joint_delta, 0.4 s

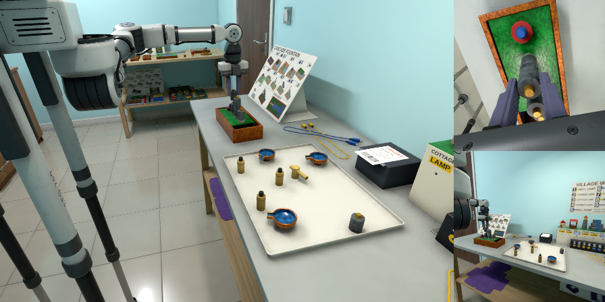R joints -77 101 92 88 79 88 -96, 712 309 944, 0 0 -100, 100 -8 0, 26. Torso joints 625. Base. Camera 315 -689 1262, 29 83 -48, 93 -35 -4

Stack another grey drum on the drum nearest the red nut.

R500492509503508491498488 B500500500
